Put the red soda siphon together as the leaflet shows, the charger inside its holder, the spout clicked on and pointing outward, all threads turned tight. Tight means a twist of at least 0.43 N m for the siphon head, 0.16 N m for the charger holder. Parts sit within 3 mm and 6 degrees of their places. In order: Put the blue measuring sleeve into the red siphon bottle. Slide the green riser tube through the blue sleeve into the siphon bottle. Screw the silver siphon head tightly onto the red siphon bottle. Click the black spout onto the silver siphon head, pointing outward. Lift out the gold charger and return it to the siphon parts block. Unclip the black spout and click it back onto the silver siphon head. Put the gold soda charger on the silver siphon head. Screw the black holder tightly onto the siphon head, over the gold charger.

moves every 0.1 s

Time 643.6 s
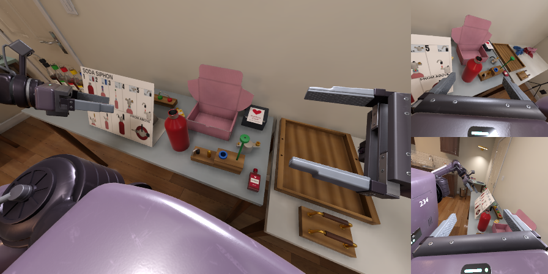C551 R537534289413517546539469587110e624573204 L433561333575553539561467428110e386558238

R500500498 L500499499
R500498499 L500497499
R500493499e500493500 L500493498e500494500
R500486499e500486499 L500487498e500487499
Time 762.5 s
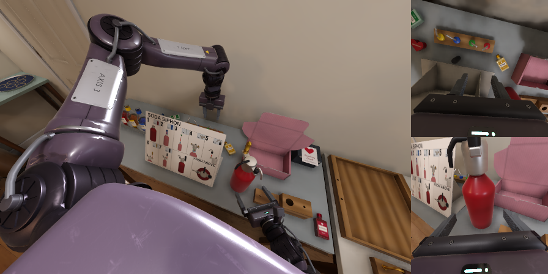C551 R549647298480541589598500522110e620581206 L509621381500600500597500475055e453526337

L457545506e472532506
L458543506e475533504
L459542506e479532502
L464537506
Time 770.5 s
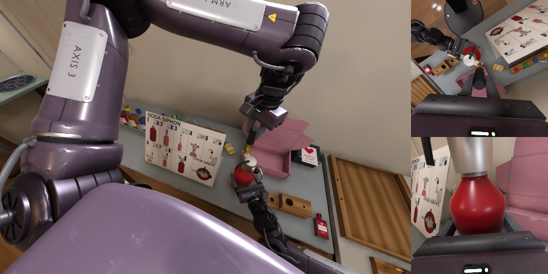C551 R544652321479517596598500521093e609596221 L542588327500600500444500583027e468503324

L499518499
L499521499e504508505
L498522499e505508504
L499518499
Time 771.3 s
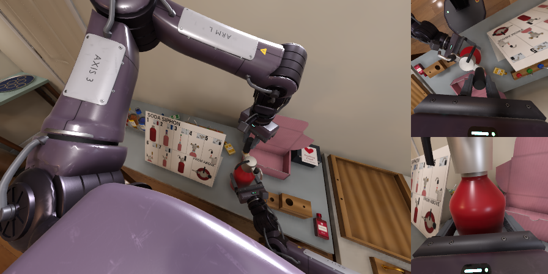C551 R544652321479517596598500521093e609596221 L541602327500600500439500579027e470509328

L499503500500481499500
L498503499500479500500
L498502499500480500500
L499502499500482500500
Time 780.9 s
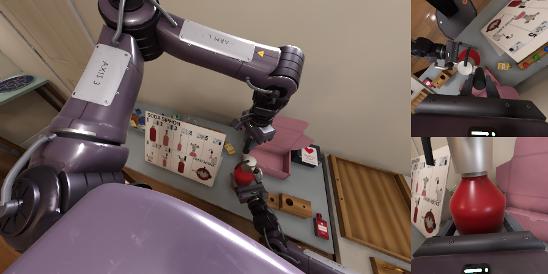C551 R544652321479517596598500522093e609596221 L541603327500600500472500596027e469514330

L499499499500555500500e504488493
L499499498500555500500
L498499498500555500500
L498499498500555500500e504489491
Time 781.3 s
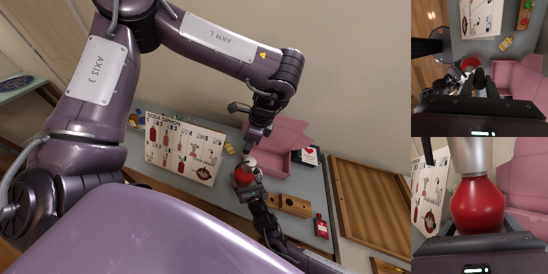C551 R544652321479517596598500522093e609596221 L541604327500600500552500585027e470509328

L499500499500555500500
L499500498499556501500
L498500498500555501500e506487490
L498500498500555500500
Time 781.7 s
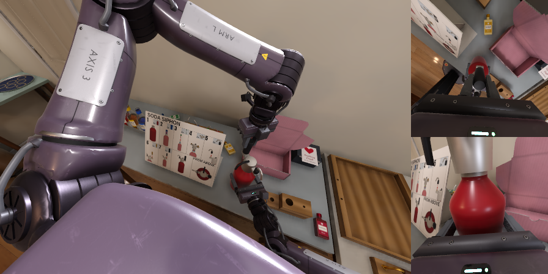C551 R544652321479517596598500522093e609596221 L542603327500600500596500529027e471503323

L498500498500555500500
L498500498500555501500e507488487
L498500498500556501500
L498500499500556501500e504495493
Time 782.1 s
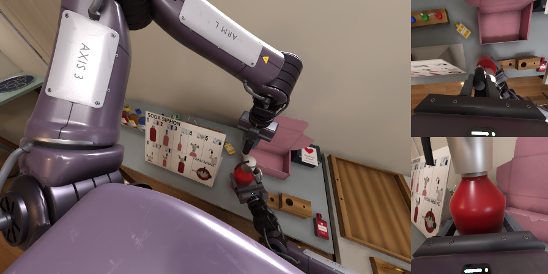C551 R544652321478517596598499522093e609596222 L542604327500600501579500439027e473498318

L498500499500555501500e503500498
L497500499500555501500e502501501
L497500499500555500500
L497500499500555500500e502501501
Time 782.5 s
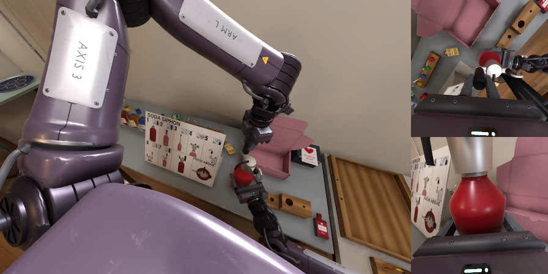C551 R543652321478517596598499522093e609596221 L542604327501600501508501400027e473497317

L498500499500555501500e501505504
L498500499500555501500e502503502
L498500499500555501500e502502501
L498499499500555500500e502501500
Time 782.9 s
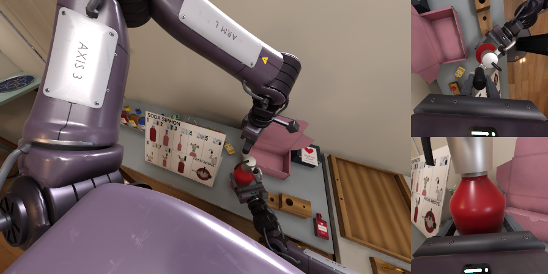C551 R544652321478517596598500522093e609596221 L542604327501600500431501427027e473498318

L498499499500555500500e502501500
L498499499500555500500
L498499499500555500500
L498499499500554500500
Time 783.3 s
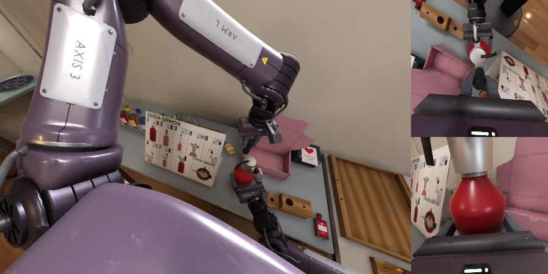C551 R544652321479518596598500522093e609596221 L542604327501600500400501502027e474496316

L499499499500544500500
L499499499500532500500e510490483
L499499499500522500500e514486475
L498499499500514500500e514487475
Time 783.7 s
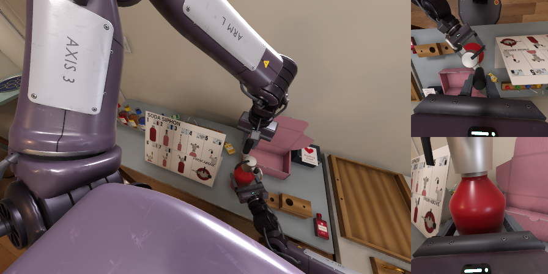C551 R544652321479517596598500522093e609596221 L542604327500600500415500552027e477490308

L498499499500507500500
hold
hold
L498499500500499500511
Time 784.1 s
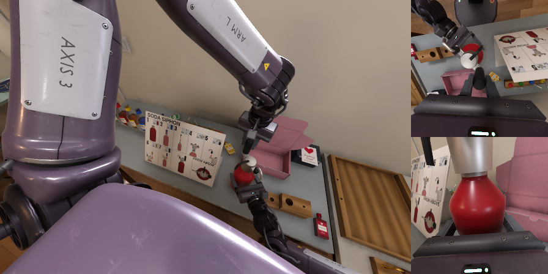C551 R544652321479517596598500522093e609596222 L542604327500600500418500557027e479488304

hold
hold
hold
L499499499
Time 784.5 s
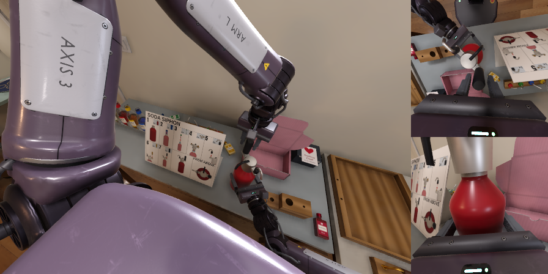C551 R544652321479517596598500521093e609596222 L541604327500600500418500557038e479488304

hold
L499500499500498500500
L499500499500484500500
L499499500500467500500
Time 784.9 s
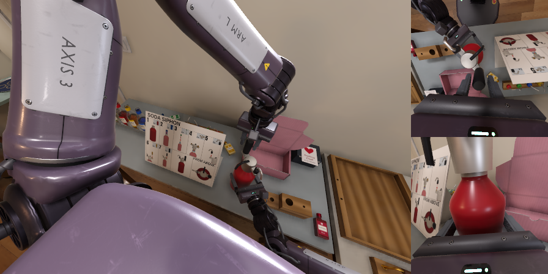C551 R544652321479517596598500521093e609596222 L541604327500600500415500553038e479489305

L499499500500454500500
L499500499500447500500e488522533
L499500499500443499500e485530540
L498500500500442500500
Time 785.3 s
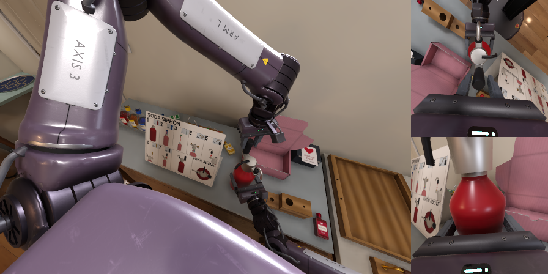C551 R544652321479517596598500521093e609596222 L542604327501600500404501473038e473497317

L498499500500442500500
L499499498500443500500
L499499499500443500500
L499500499500442500500
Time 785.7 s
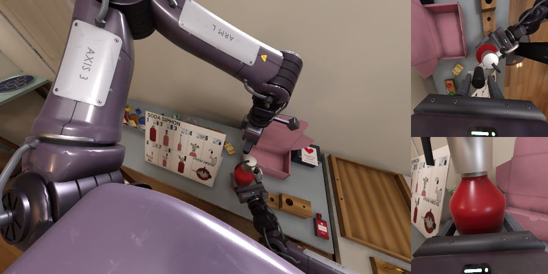C551 R544652321479517596598500521093e609596221 L542604327500600500459500409038e471503323

L498500499500442500500
L498499499500442500500
L499499499500442500500e501509505
L499500499500443500500
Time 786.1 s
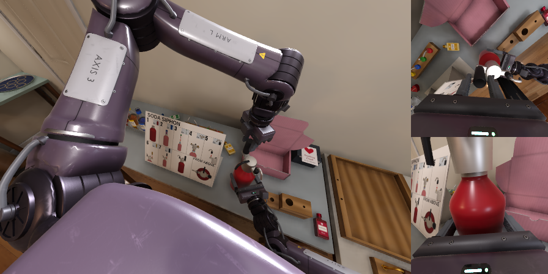C551 R544652321479517596598500521093e609596221 L541604327500600500534500406038e470509327

L499499499500443500500e502509505
L499499499500442500500
L499500499500442500500e502504502
L499500499500442500500
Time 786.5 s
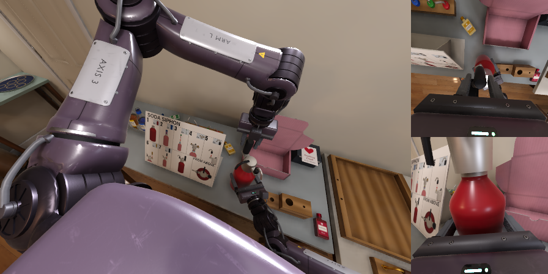C551 R544652321479517596598500521093e609596221 L542604327500600500597500476038e470512329

L498499499500442500500e502500499
L498500499500442500500e502499499
L499499499500442500500e502501500
L499499499500443500500e502501500
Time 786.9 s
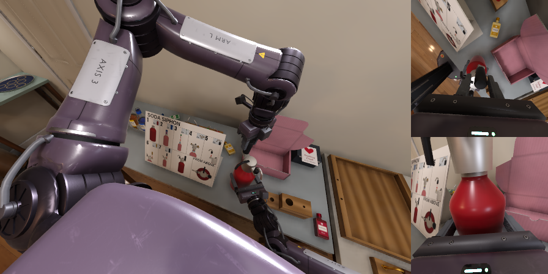C551 R544652321479517596598500521093e609596221 L542604327500600500580500560038e470512329

L498499499500442500500e502501500
L499499499500442500500e502500500
L499500499500442500500e502501500
L499500499500442500500e501503501
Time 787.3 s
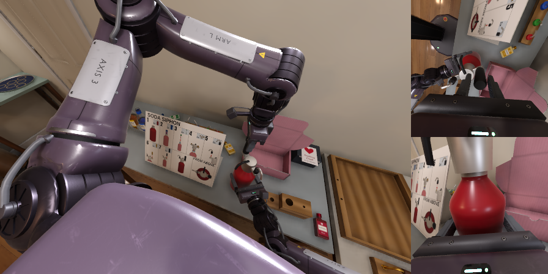C551 R544652321479517596598500521093e609596221 L542604327500600500505500600038e470512329

L499500499500442500500e501501501
L498499500500444500500
L498499499500451500500e500507504
L499499499500459499500
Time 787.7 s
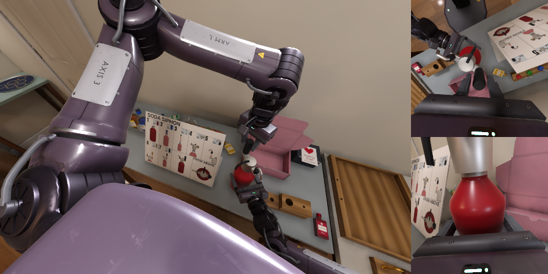C551 R544652321479517596598500521093e609596221 L541604327500600500431500572038e470514331

L499499499500464499463e499522510
L499499499500477500500e500525511
L498500500500491500500
hold
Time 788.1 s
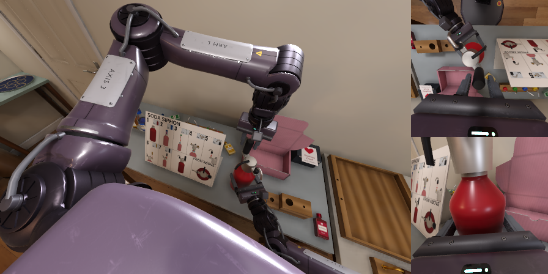C551 R544652321479517596598500521093e609596221 L541604327500600500410500543033e469521334

hold
hold
hold
hold
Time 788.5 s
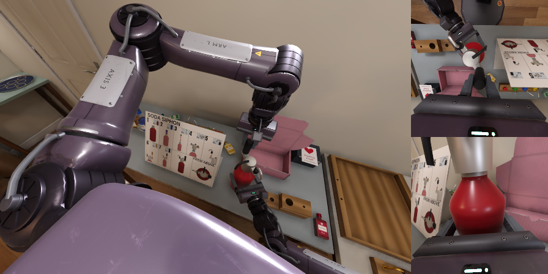C551 R544652321479517596598500522093e609596221 L541604327501600500410501543027e469521334

L499500498500517500500e503484492
L499500498500534500500e504473487
L498500498500545500500
L498500499500552500500e503487492
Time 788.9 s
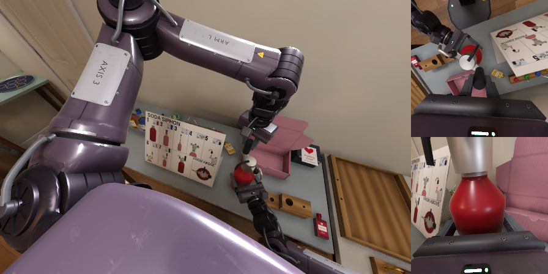C551 R544652321479517596598500521093e609596222 L542604327501600500436500577027e469514330

L498500499499554501500
L498500499500554501500
L498500498500555500500
L498500498500555500500
